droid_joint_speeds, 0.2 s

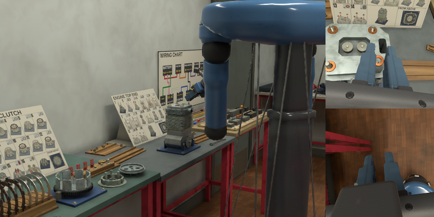R joints 32 -14 143 1 -98 20, 365 -390 923, 44 -26 -86, -74 -65 -18, 17. L joints -33 13 127 -43 -99 -147, 542 95 1051, 75 32 -58, 40 -92 0, 17. Torso joints 642. Base. Camera -1344 1064 1349, 90 -39 -17, -40 -92 0

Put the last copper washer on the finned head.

[0.01, 0.00, 0.00, 0.00, 0.00, 0.00, 0.81, 0.01, -0.06, -0.02, 0.01, 0.06, 0.05, 0.90, 0.000, 0.000, 0.000, 0.00]
